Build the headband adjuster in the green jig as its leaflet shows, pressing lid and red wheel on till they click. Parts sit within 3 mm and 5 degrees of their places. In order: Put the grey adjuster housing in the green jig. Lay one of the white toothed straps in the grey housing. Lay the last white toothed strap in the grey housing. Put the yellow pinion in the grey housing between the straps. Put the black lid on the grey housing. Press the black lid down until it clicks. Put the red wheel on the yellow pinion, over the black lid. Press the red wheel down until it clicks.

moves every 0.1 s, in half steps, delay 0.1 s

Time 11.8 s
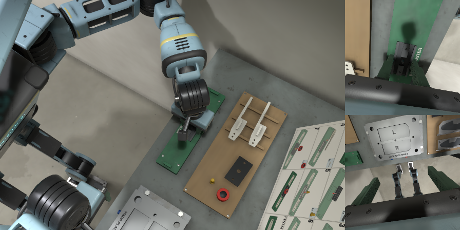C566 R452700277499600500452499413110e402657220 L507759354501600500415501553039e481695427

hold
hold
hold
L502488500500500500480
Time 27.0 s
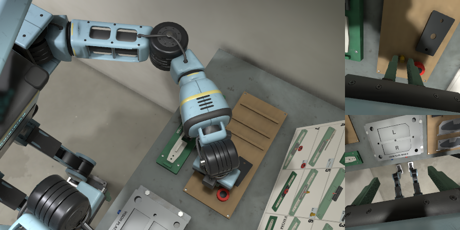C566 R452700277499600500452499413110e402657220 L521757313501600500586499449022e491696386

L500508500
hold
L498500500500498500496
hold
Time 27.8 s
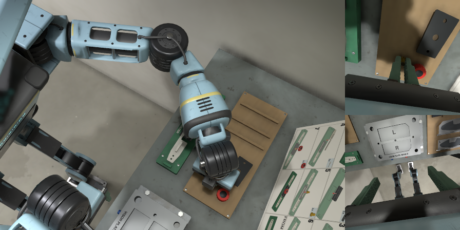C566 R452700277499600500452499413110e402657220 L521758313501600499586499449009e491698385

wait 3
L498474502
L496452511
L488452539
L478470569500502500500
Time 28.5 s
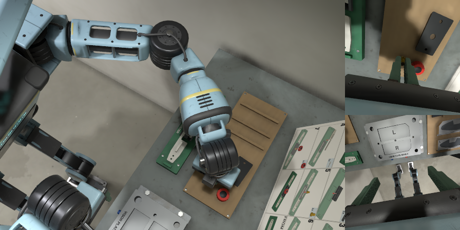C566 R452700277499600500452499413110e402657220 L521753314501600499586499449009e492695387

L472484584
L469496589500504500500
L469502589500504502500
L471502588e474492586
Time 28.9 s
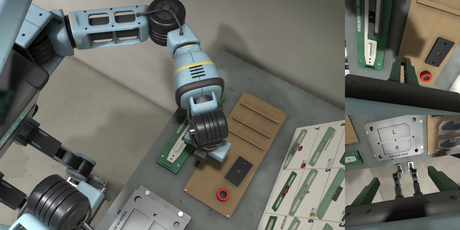C566 R452700277499600500452499413110e402657220 L515749331502600499585498448009e489694405

L470502586500502502500
L472506582
L480518560502502500500
L489526532
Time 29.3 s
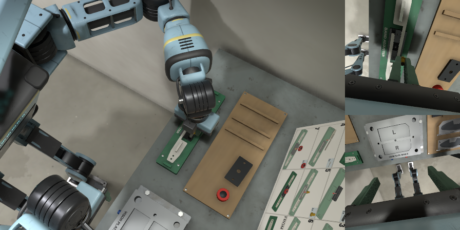C566 R452700277499600500452499413110e402657220 L509750350501600499584499446009e483693424

L494522513
hold
hold
hold
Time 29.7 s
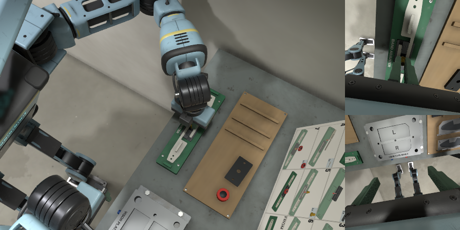C566 R452700277499600500452499413110e402657220 L507754354501600500584499446009e481694428

L502506500
L502514500
L500518500
L500516500
L500512500
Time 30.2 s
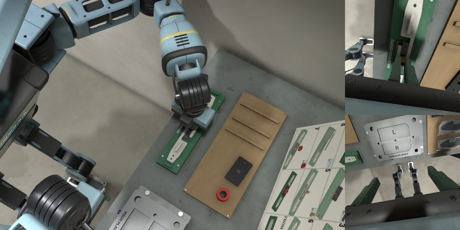C566 R452700277499600500452499413110e402657220 L507756354501600500584499446009e481695428

hold
hold
L500500500498500502511
hold
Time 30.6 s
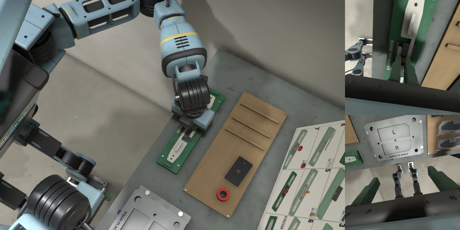C566 R452700277499600500452499413110e402657220 L507757354501600499584499446009e481695428

L500500500500500500500
hold
L503488495500500500540
L510468490500500500540
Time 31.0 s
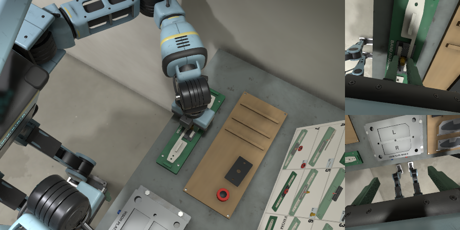C566 R452700277499600500452499413110e402657220 L507757354500600499584499446027e481695428

L528462473500502500528
L548474451
L562490434500504500500e534494425
L565498432e532494417
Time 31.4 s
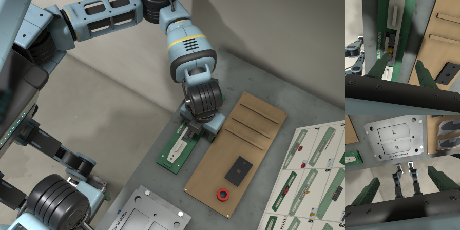C566 R452700277499600500452499413110e402657220 L515751346500600499583499445062e484694421

L567500433500504498500
L566500434500506498500
L565502432500506498500
L565506432500504498500
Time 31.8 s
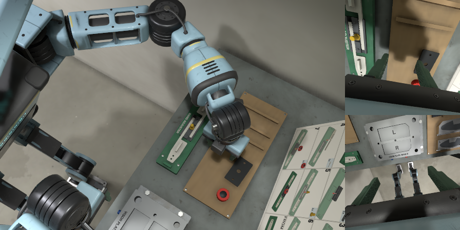C566 R452700277499600500452499413110e402657220 L529751332500600499581499442062e490693402

L557518443
L538532463500502498500
L519532482
L509516494
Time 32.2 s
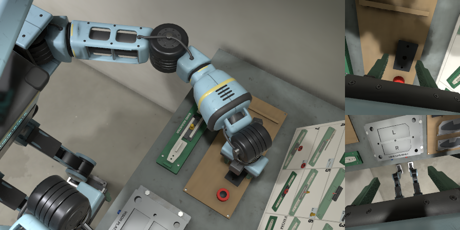C566 R452700277499600500452499413110e402657220 L539755321501600500580499440062e492695384

hold
L500500500
hold
L500510500500500500496
L500524500
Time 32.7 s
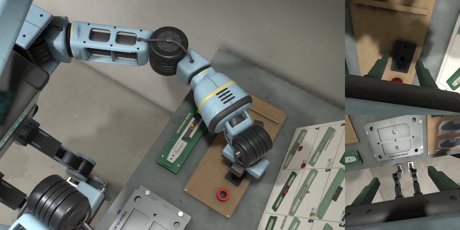C566 R452700277499600500452499413110e402657220 L540756321501600499580499440062e491696382

L500524500500500500496
L500512500
L500502500
hold
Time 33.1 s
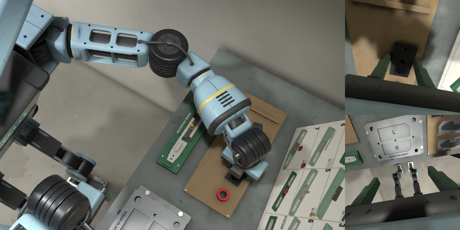C566 R452700277499600500452499413110e402657220 L540760321501600499580499440054e491698381

L500500500500500500460
L500500500500500500460
L500500500500500500490
L500500500500500500490
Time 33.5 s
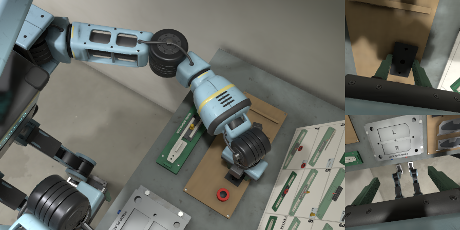C566 R452700277499600500452499413110e402657220 L540760320501600499580499440045e491698382

L500500500500500500490
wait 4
L498472502
L494448509
L471450530
L447470554500498502500
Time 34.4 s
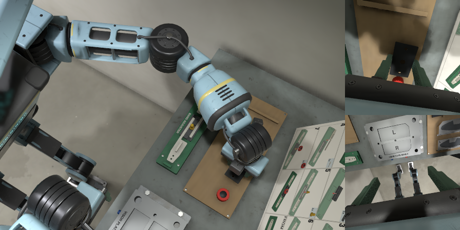C566 R452700277499600500452499413110e402657220 L539753322502600499580498440045e492695384

L435484568500494502500
L429496571500494502500e485492600
L429502569500494502500
L429500569500492502500
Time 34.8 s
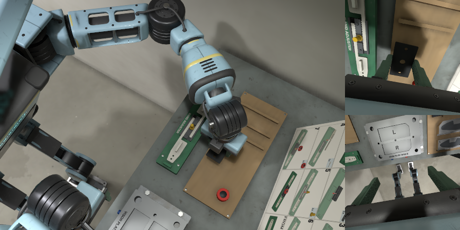C566 R452700277499600500452499413110e402657220 L525750336502600499582498443045e490693404

L429502571500494502500
L433506569500494500500
L448514552
L467520532
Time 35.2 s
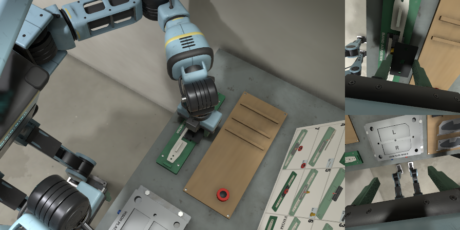C566 R452700277499600500452499413110e402657220 L510751351502600499585498447045e483693423

L484516515
L495506505500500502500
hold
L500500500
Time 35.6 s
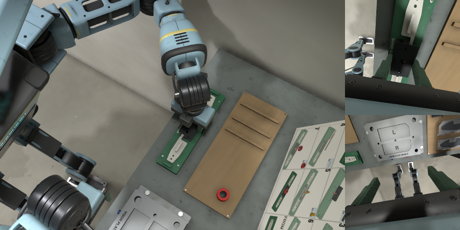C566 R452700277499600500451499413110e402657220 L507753354501600499585499447045e481694428

L500502500
L500508500
L500512500
L500516500
L500516500
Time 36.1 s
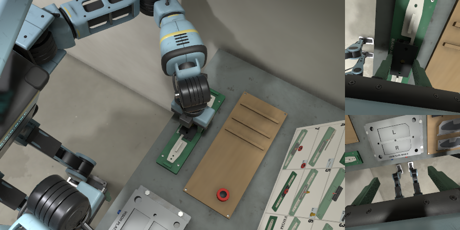C566 R452700277499600500452499413110e402657220 L507755354501600499585499447045e481694428

L500516500
L500514500
L500510502
hold
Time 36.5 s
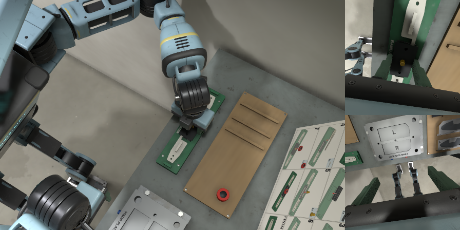C566 R452700277499600500452499413110e402657220 L507758354501600499585499447045e481696428

hold
hold
L500502500500500500511
hold
hold
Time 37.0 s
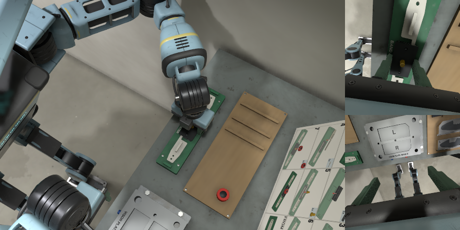C566 R452700277499600500452499413110e402657220 L507759354501600499585499447046e481696428

hold
L500494500
L500484500
L500482500
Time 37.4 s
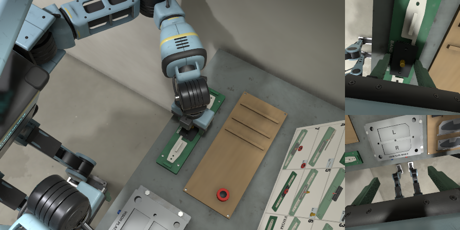C566 R452700277499600500452499413110e402657220 L507758354501600499585499447056e481696428

L500488500
L502494500
hold
hold
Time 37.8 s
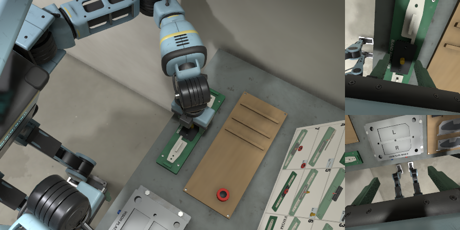C566 R452700277499600500452499413110e402657220 L507756354501600499585499447056e480695428

L500500500500500500466
hold
hold
hold
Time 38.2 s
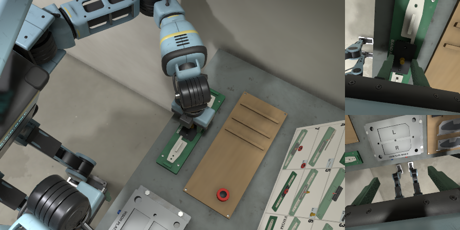C566 R452700277499600500452499413110e402657220 L507756354501600499585499447032e481695428

hold
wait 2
L500506500
L500512500
L500516500e502498498
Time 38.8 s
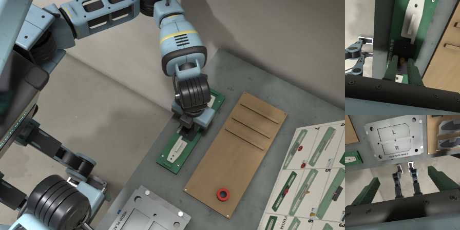C566 R452700277499600500452499413110e402657220 L507756354501600499585499447022e480695428

L500518500
L500526500
L500532500
L498538500
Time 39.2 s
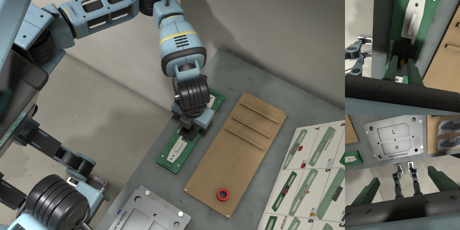C566 R452700277500600500452499413110e402657220 L508757354502600499585498447022e481695428

L500540500
hold
L500538502
L500528500
L500518500
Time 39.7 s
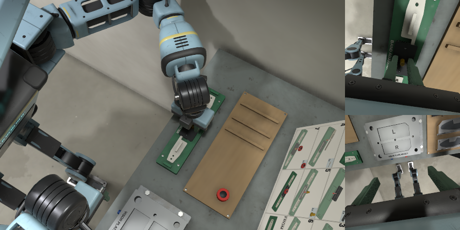C566 R451700277500600500452500413110e402657220 L507757354502600499585498447022e481695428

L500510500
L500506500
L500504500
L500504500500500500500
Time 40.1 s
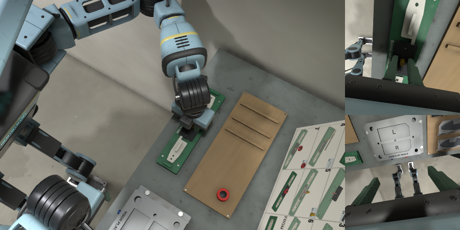C566 R452700277499600500451499413110e402658220 L507757354501600499585499447022e481695428

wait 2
L504480489500500500530
L511460472
L524464441
L534484417
